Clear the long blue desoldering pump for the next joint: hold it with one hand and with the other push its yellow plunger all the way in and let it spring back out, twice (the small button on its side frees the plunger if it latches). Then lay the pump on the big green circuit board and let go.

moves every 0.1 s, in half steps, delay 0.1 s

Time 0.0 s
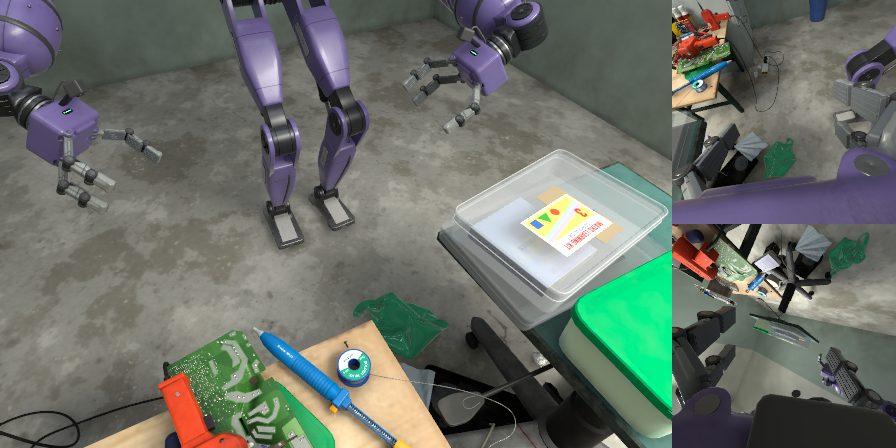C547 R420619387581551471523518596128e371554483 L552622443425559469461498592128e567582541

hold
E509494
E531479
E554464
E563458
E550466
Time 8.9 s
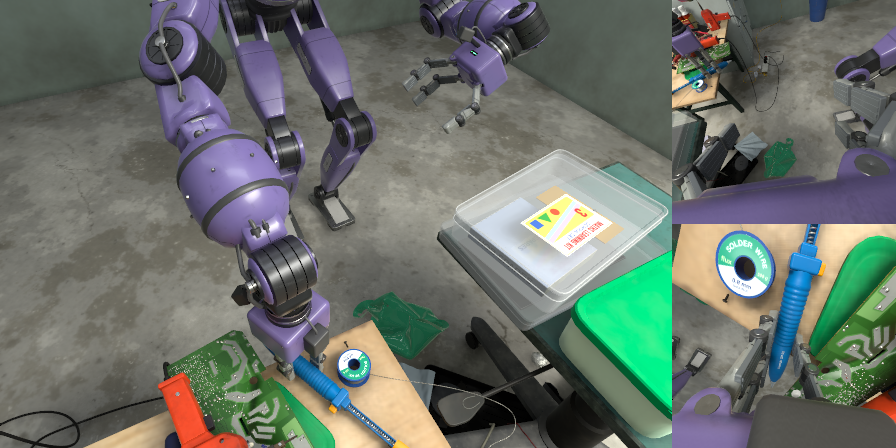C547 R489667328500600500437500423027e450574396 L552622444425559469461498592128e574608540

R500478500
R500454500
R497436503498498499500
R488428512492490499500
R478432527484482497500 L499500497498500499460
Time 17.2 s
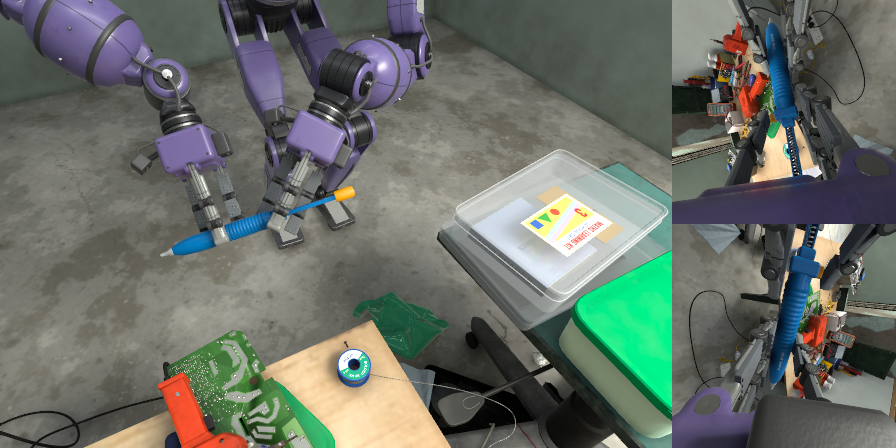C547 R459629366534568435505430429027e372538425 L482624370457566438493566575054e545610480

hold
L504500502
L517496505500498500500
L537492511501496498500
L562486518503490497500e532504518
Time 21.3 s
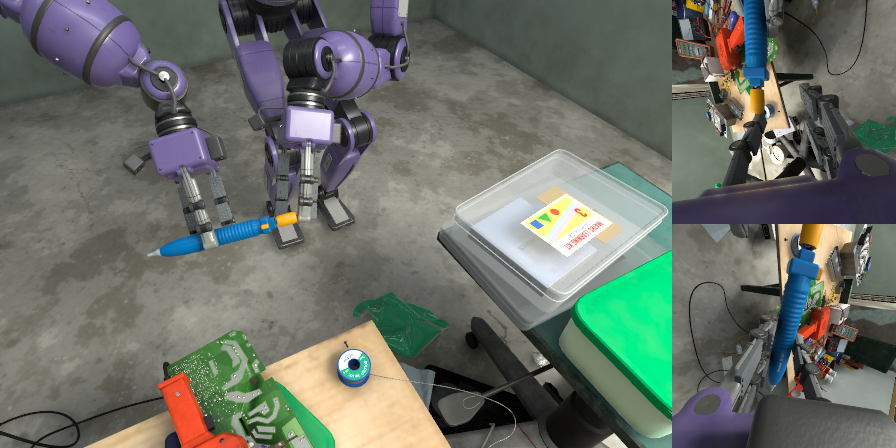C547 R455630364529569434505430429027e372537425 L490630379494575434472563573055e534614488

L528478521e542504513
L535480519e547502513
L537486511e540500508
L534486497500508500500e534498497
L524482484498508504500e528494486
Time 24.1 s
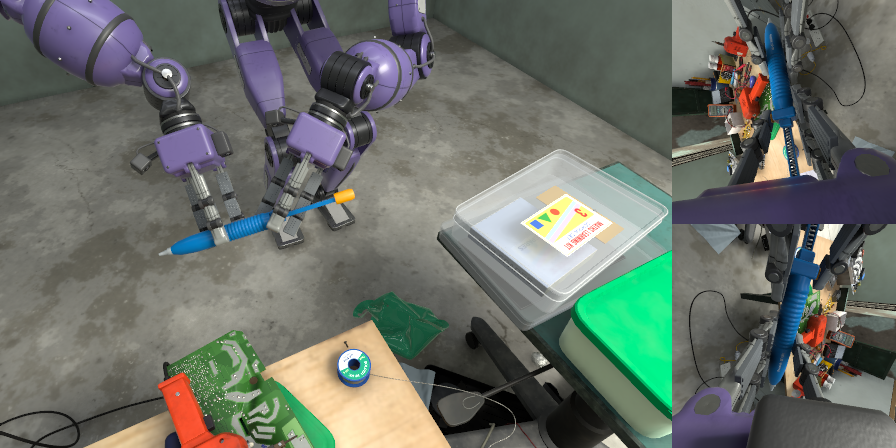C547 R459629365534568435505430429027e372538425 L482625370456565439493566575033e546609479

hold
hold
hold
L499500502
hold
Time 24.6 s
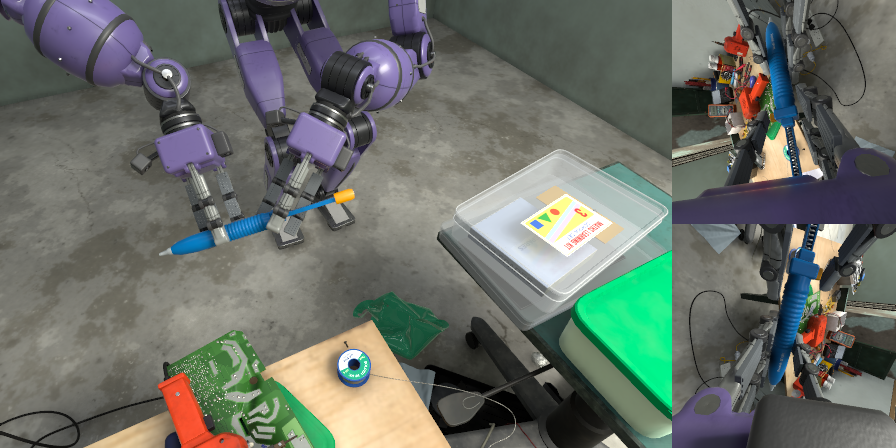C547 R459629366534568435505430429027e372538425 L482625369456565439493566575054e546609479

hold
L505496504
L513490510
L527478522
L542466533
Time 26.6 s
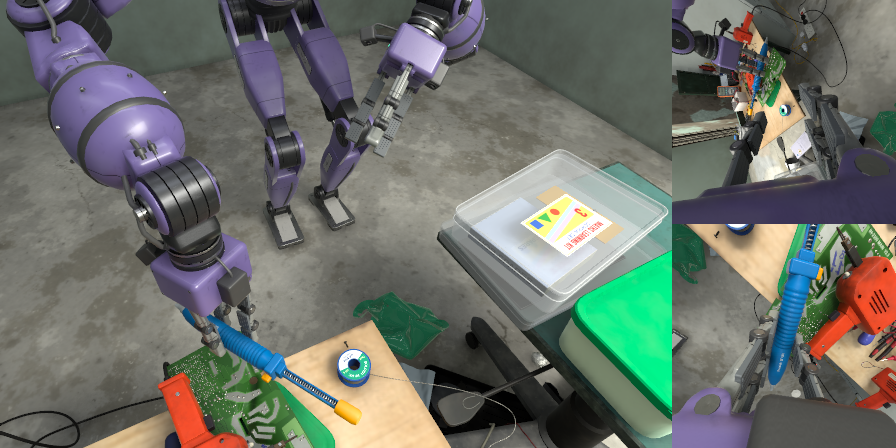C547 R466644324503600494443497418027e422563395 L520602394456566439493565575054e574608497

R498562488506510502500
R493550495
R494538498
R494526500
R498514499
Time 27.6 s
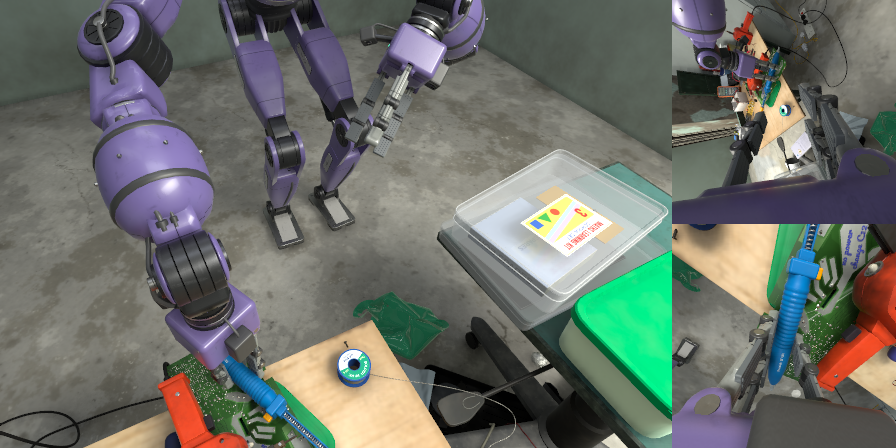C547 R466659321502600498438500422027e432568395 L520602394455565439493565575054e574608497

hold
hold
hold
hold
R500498500
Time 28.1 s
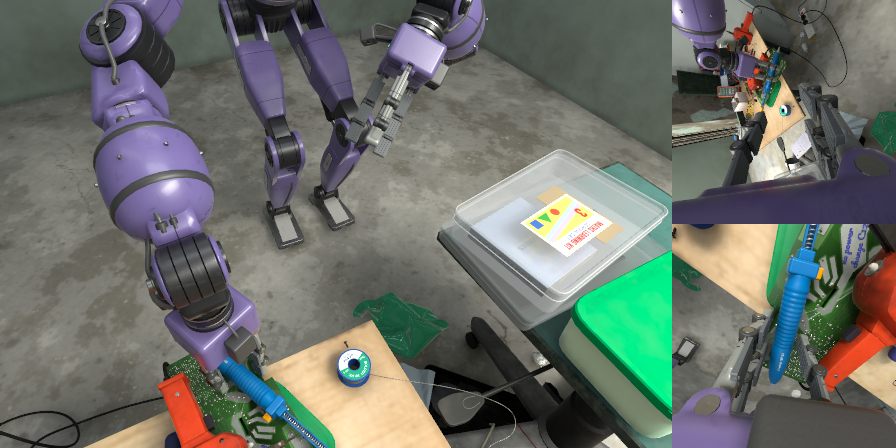C547 R466659321502600499438500422044e433568395 L520602394455565439493565575054e574608497

R499490502
R499472502
R500452500
R499438502494500500540
R500430506486500498540e423464507
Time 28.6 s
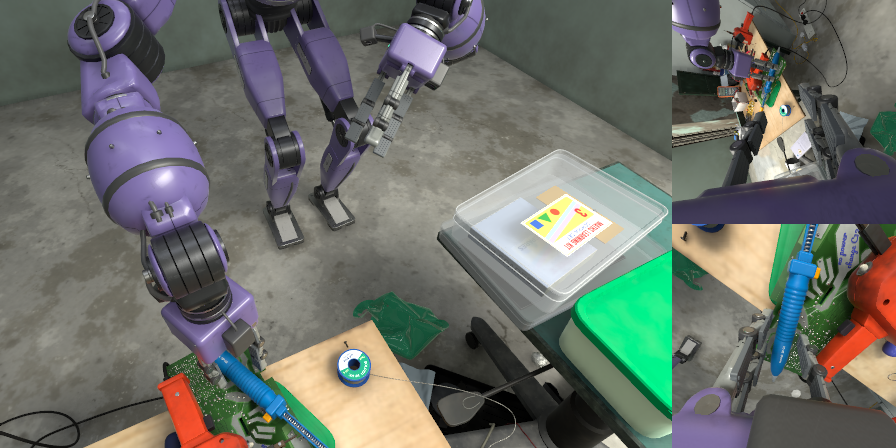C547 R466651321502600498438499422044e425565395 L520602394455565439493565575054e574608497

R496434516475500498540
R495440522463500495540
R496448529455500494540
R498450532450500494540
R499454532453500493527
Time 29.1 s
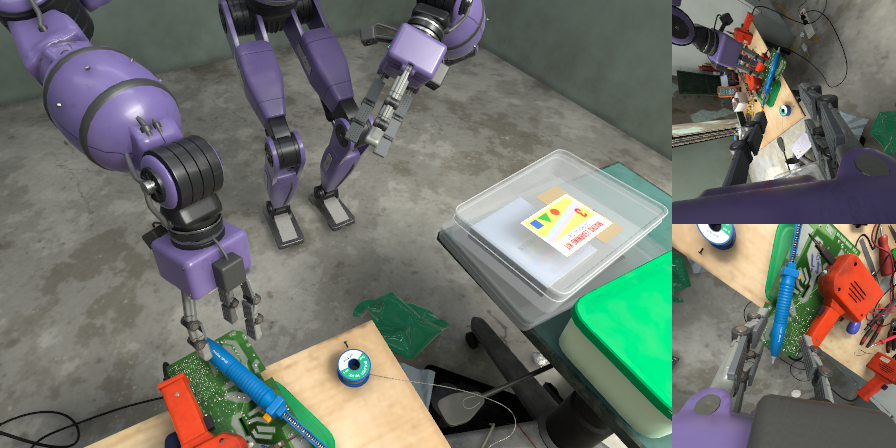C547 R465635327504594466437476426072e399554403 L520602394455565439493565575054e574608497

R500458530455498494500
R498466525463498495500
R499476517474500495500
R501486507484500497500
hold
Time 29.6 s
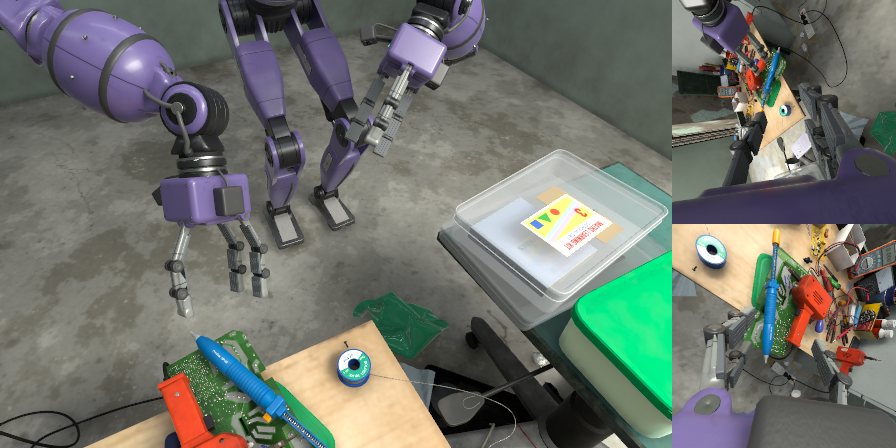C547 R465625334508577436436455438090e388551410 L520602394455565439493565575054e574608497

R500500500
hold
hold
R498500499
hold
hold
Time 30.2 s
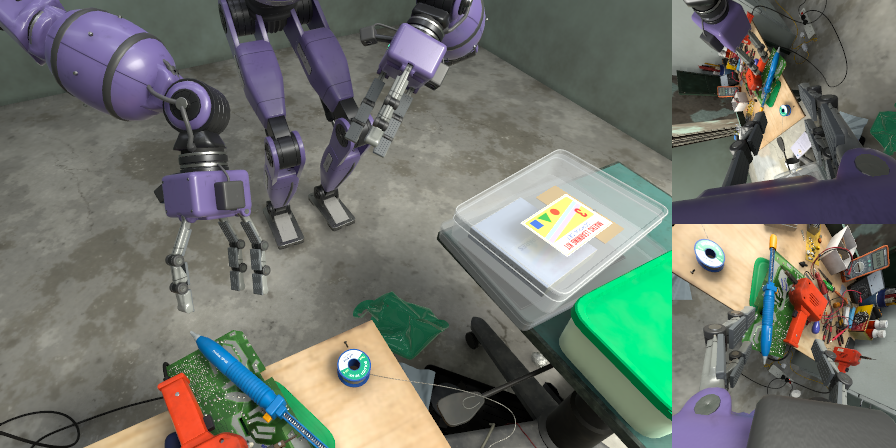C547 R465625334509576435436454438090e388551410 L520602394455565439493565575054e574608497

hold
hold
hold
hold
hold
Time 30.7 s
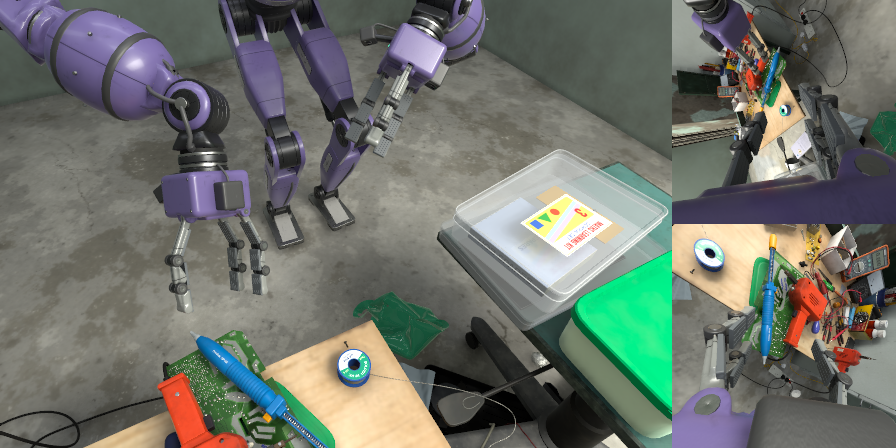C547 R465625334509576435436454438090e388551410 L520602394455565439493565575054e574608497

hold
hold
hold
hold
hold
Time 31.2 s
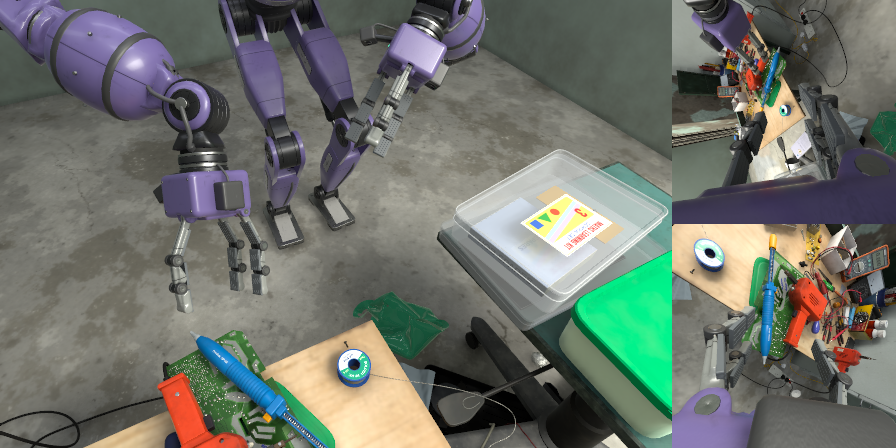C547 R465625334509576435436454438090e388551410 L520602394455565439493565575054e574608497

done
